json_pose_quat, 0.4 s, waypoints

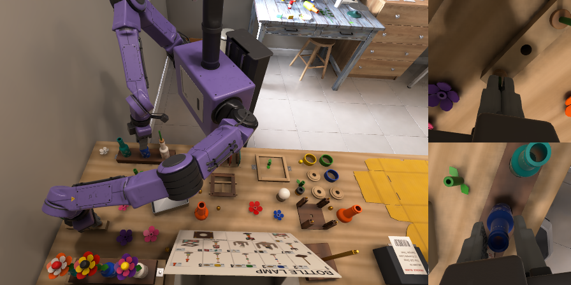R 372 22 121, 21 1 -98, 3 -100 0, 33. L 615 229 62, 0 0 -100, 3 -100 0, 5. Base. Camera 386 578 833, -32 -48 -81, -87 49 5
{"right": {"position": [0.372, 0.022, 0.121], "rotation": [0.002, -0.994, -0.013, -0.105], "gripper": 0.033}, "left": {"position": [0.615, 0.229, 0.062], "rotation": [0.001, 1.000, 0.013, 0.000], "gripper": 0.005}, "base": [0.000, 0.000, 0.000]}

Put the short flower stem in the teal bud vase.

{"right": {"position": [0.373, 0.023, 0.131], "rotation": [0.003, -0.995, -0.013, -0.103]}, "left": {"position": [0.616, 0.229, 0.071], "rotation": [0.002, 1.000, 0.006, 0.000], "gripper": 0.000}}
